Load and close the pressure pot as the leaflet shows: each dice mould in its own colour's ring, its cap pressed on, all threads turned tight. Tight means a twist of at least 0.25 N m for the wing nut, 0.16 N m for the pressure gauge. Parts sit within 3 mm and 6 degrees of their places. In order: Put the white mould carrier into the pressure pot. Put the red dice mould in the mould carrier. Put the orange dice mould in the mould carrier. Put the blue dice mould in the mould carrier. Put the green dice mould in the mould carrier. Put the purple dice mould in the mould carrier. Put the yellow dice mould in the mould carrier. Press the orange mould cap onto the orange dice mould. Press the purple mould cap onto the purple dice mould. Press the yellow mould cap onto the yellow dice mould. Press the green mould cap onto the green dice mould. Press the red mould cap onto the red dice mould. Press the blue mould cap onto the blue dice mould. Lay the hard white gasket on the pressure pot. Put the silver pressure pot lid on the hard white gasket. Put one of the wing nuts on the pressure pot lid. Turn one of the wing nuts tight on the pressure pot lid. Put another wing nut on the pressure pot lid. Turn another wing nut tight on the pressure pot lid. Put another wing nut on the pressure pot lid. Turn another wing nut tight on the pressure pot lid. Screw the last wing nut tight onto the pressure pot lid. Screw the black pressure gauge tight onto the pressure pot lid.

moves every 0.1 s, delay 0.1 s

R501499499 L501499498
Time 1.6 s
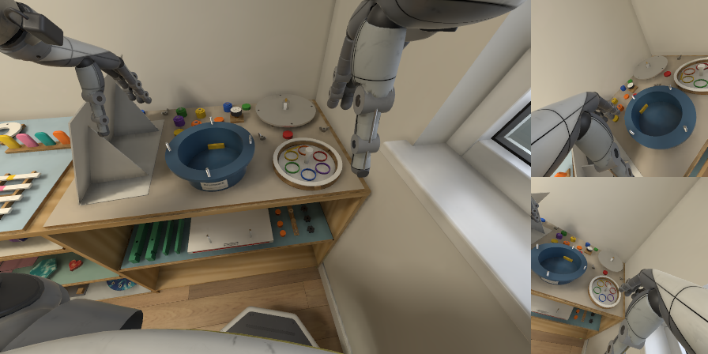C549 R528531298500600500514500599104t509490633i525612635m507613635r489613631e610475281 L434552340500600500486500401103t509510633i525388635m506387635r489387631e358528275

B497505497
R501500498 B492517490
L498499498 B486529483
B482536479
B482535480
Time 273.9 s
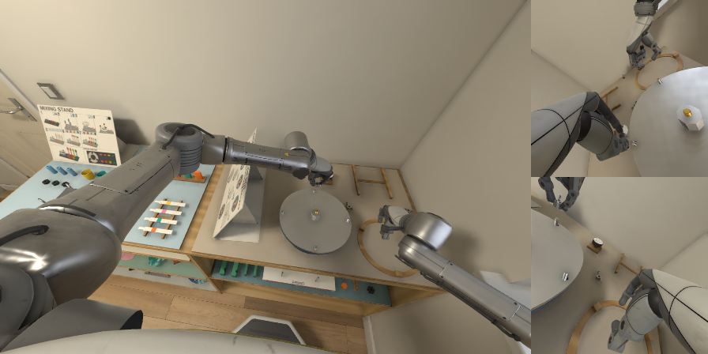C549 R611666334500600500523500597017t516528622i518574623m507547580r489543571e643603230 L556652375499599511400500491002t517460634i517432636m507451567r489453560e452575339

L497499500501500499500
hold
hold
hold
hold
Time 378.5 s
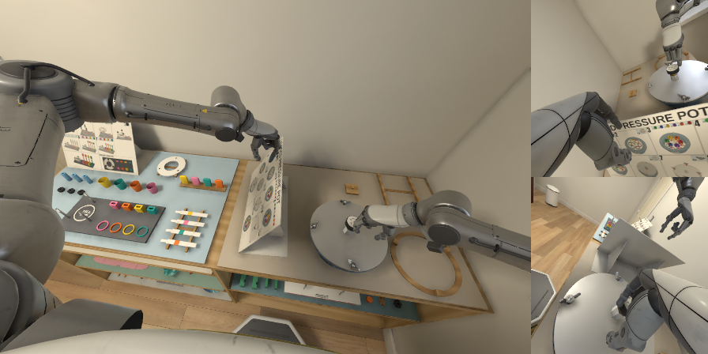C549 R584649322500600500410500543031t513515634i519576635m506547580r489543571e656572247 L506616377500600501407500464024t514477635i517421636m507453580r489456571e404541334

R498500528501495499500i497514501
R496502520i497504500
R490502507500500500500i497499499
R492500499i499496499
R496498497i500495500
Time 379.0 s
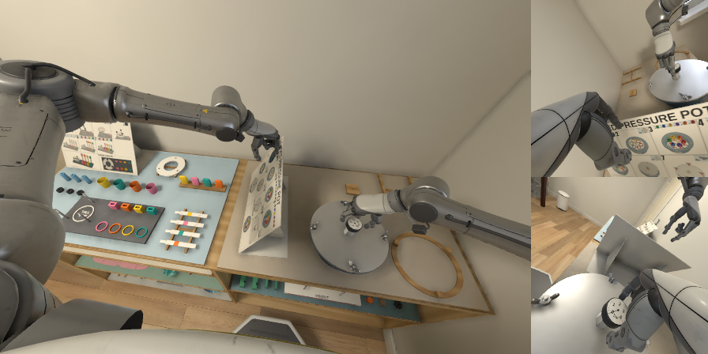C549 R581651329500600499407500537039t513515634i516592636m506547580r489543571e653575253 L505616376500600500407500465024t514477635i517421636m507453580r489456571e404541332

hold
hold
Ri500499500
hold
hold
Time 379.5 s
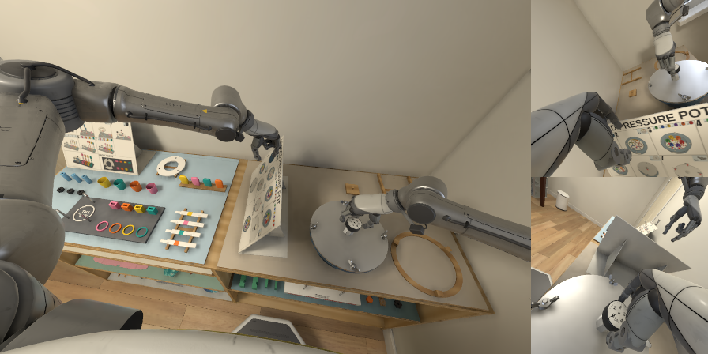C549 R580651330500600500407500538037t513515634i516588636m506547580r489543571e653576254 L506616377500600500407500464024t514477635i517421636m507453580r489456571e404541333

R499499499
hold
hold
hold
Ri500498500
Rt500503500i500495500
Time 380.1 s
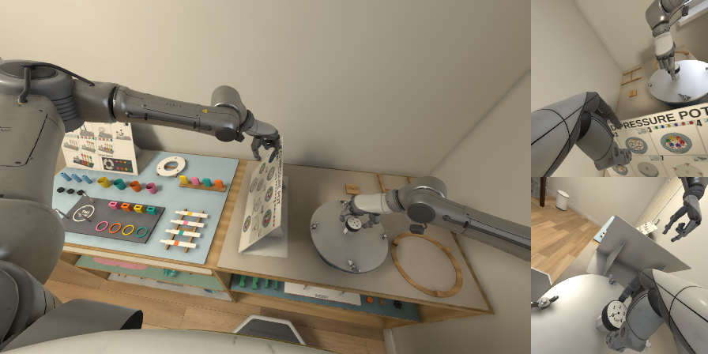C549 R580651330500600500407500538036t513515634i516587635m506547580r489543571e653576254 L505616377500600500407500465024t514477635i517421636m507453580r489456571e404541333

Rt501506500i500492500
Rt501509500i500495500
Rt501508500i500495500
Rt500502500i501494499
Rt500512498i502483497m500500497r500501497
Rt501522495i503474493r500500497
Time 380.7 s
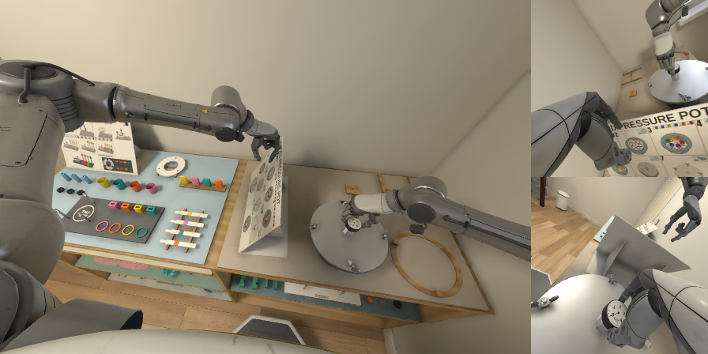C549 R580651330500600500407500538028t513520634i517580635m506547579r489544570e653576254 L505616377500600500407500465024t514477635i517421636m507453580r489456571e404541333

Rt502525494i503473493m500500497r500500497
Rt502527493i503471492m500500497r500500497
R500499498500501500500t502527493m500500497r500500497
R500499499500511500500t502527493m500500497r500500497
R499499499500522500500t502526493m500500497r500501497
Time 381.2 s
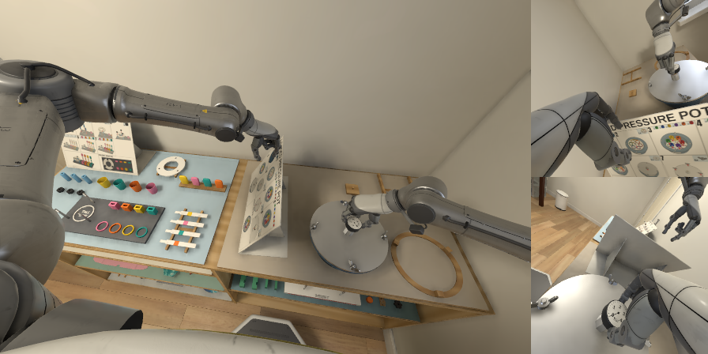C549 R580651330500600500408500540026t514521634i516579635m506547574r489544565e653576254 L506616376500600500407500465024t514477635i517421636m507453580r489456571e404541333

R499499498501527500500t502526493m500500497r500501497
R499499498501527500500t502527493m501500497r500501497
R499499498500520500500t502527493i504472492m501500497r500501498
R499499499500513500500t501527493m500501497
R499499499501509500500t501527493r500502499
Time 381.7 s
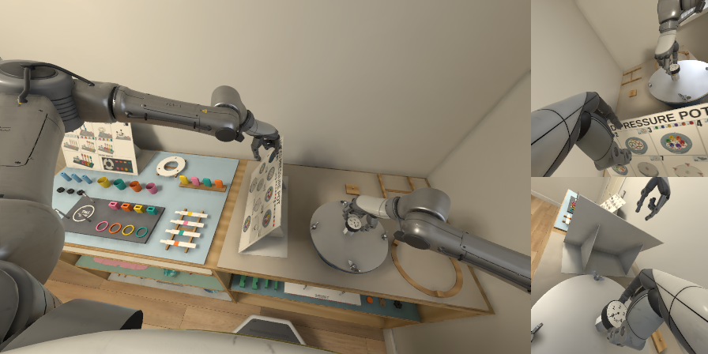C549 R580651330500600499432500573027t514520634i516579635m507547569r489545561e652585245 L505616377500600500407500465024t514477635i517421636m507453580r489456571e404541333

R499499498501509499500t502527493m500501499
R499499498500509499500t502527493
R499499498500509500500t501527493
R499499498500498500500t501527493
R498499498t501527493
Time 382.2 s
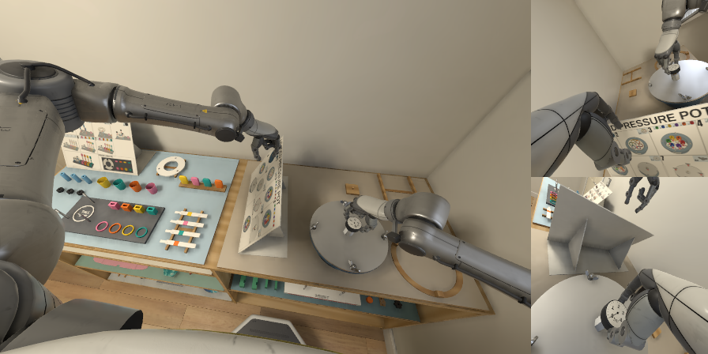C549 R580651330500600500442500581027t514520634i517579635m507549568r489547560e650590241 L505616376500600500407500465024t514477635i517421636m507453580r489456571e404541333

Rt502527493
Rt501527493
Rt501527493
R499499499500500500500t501527493
Rt501527493
Rt501527493
Rt501527493
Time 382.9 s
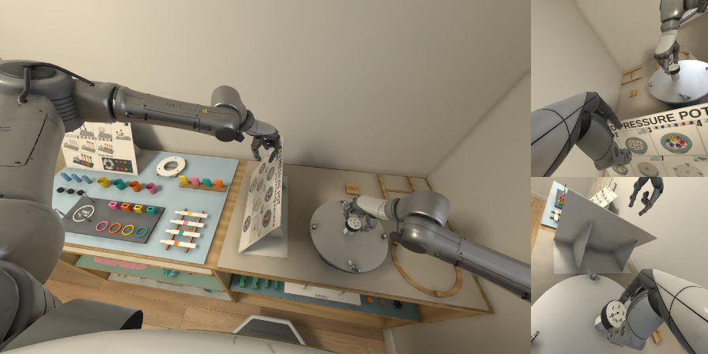C549 R580651331500600500438500578027t514520634i516578635m507549568r489547560e651588243 L505616377500600500407500465024t514477635i517421636m507453580r489456571e404541333

R499499499500500500500t501527493
Rt501528493
Rt501528493
Rt501528493
Rt500522495i503478494
Rt500509499i501491499
Rt500499500i500501500
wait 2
Rt500500499i500501500
Rt500498500i500502500
Rt499495500i500507500m500499503r500499503
Rm500499507r500499505
Rt500498500m500498508r500499506
Rm500500507r500499505
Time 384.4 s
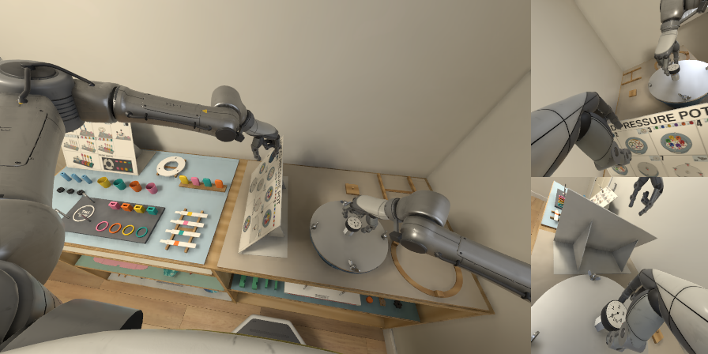C549 R580651331500600500438500578037t513514634i516586635m507547571r489546563e651588243 L506616377500600500407500465024t514477635i517421636m507453580r489456571e404541333

Rt500501500m499500505r500498505
Rr500498504
Ri501500500m500500502
hold
hold
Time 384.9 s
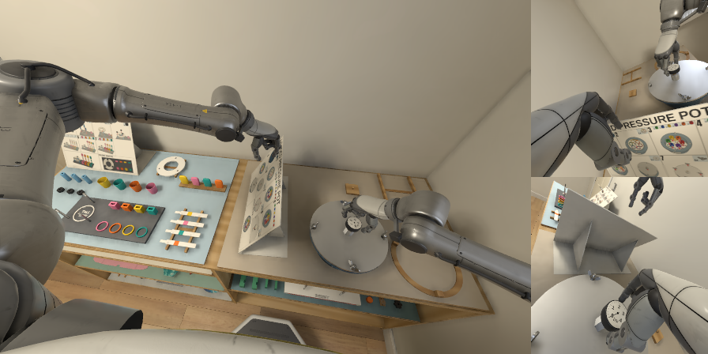C549 R580651331500600500438500578037t513514634i516587635m507547580r489543571e651588243 L506616377500600500407500465024t514477635i517421636m507453580r489456571e404541333

hold
hold
R499499498500501500500
hold
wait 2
R500484500t500498500i500502500
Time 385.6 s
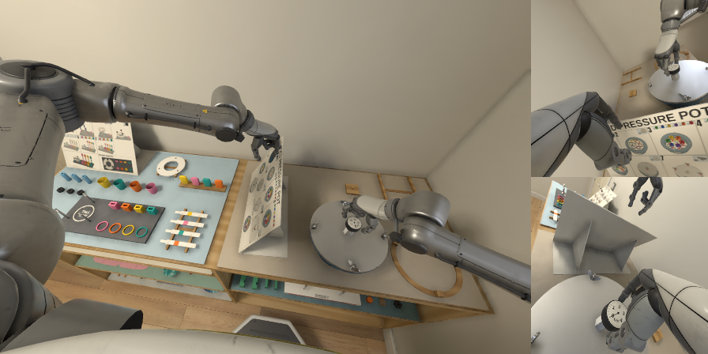C549 R580651330500600500439500579037t513514634i517587635m507547580r489543571e651588242 L506616377500600500407500465024t514477635i517421636m507453580r489456571e404541333

R501468502
R504457509
R507452517
R509450522
R510452523500500500500
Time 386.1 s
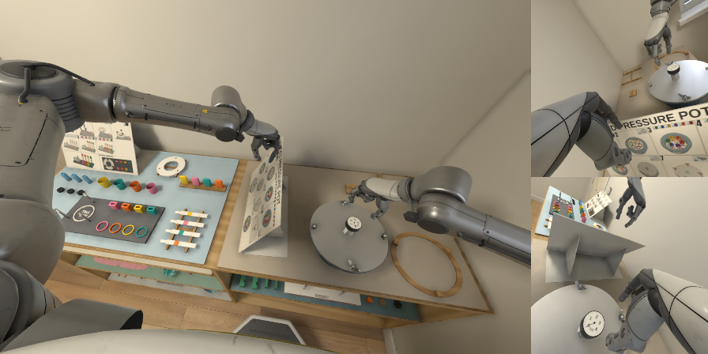C549 R583631336500600500439500579040t512512634i517589635m507547580r489543571e654577247 L506616377500600500407500465024t514477635i517421636m507453580r489456571e404541333

R508460518
R506471512
R503484506
hold
hold
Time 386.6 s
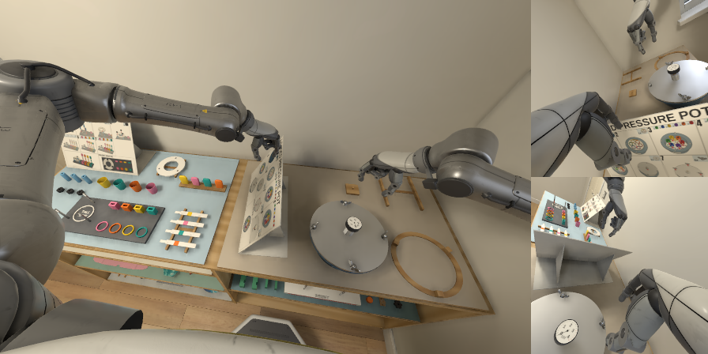C549 R586616344500600500439500579040t512512634i517589635m507547580r489543571e656565253 L506616376500600500407500465024t514477635i517421636m507453580r489456571e404541333

hold
hold
hold
hold
hold
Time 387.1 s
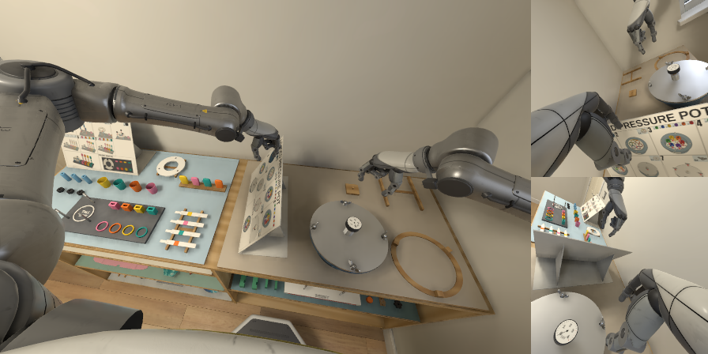C549 R586616344500600500439500579040t512512634i517589635m507547580r489543571e655566253 L505616377500600500407500465024t514477635i517421636m507453580r489456571e404541333

hold
hold
hold
hold
hold
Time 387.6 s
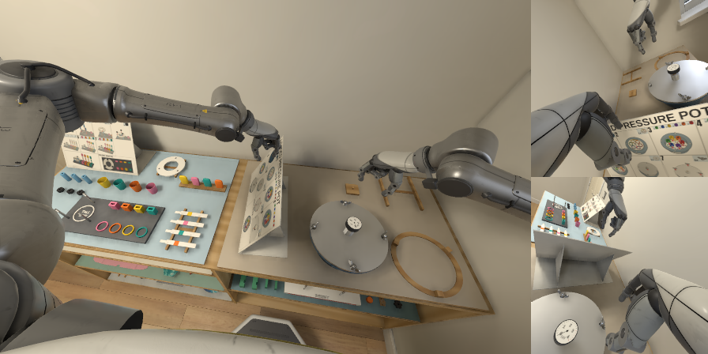C549 R586616344500600500439500579040t512512634i517589635m507547580r489543571e655566253 L505616377500600500407500465024t514477635i517421636m507453580r489456571e404541333

done
